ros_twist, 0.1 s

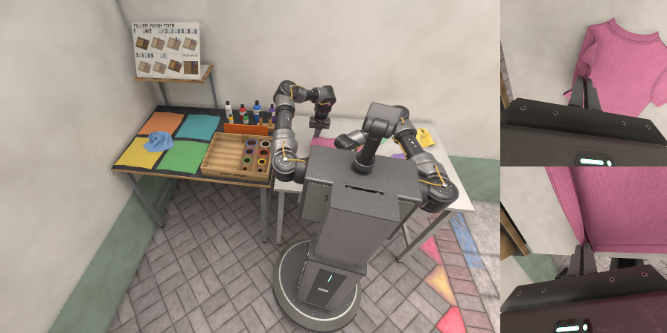R 278 127 820, -5 38 -93, 12 -92 -38, 3. L 580 168 885, 0 2 -100, 14 -99 -1, 5. Base. Camera -571 164 1855, 62 24 -74, 30 -95 -6

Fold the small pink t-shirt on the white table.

right_twist: {linear: {x: 0.006, y: -0.033, z: -0.002}, angular: {x: 0.25, y: -0.02, z: 0.00}}
right_gripper: {position: 0.000}
left_twist: {linear: {x: 0.015, y: -0.096, z: -0.036}, angular: {x: 0.18, y: 0.05, z: -0.43}}
left_gripper: {position: 0.007}
cmd_vel: {linear: {x: 0.000, y: 0.000}, angular: {z: 0.00}}
